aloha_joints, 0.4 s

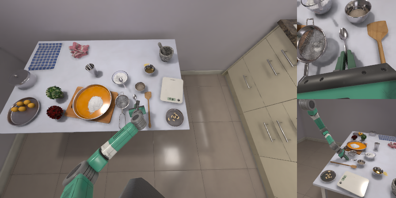R joints 61 -33 -55 104 15 -66 109, 379 251 16, 44 54 -72, 78 -63 0, 8. Torso joints 240. Camera 245 33 768, 29 22 -93, 60 -80 0
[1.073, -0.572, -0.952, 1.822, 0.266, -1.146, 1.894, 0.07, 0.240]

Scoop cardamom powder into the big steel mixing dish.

[1.089, -0.587, -1.016, 1.900, 0.148, -1.230, 1.976, 0.05, 0.240]
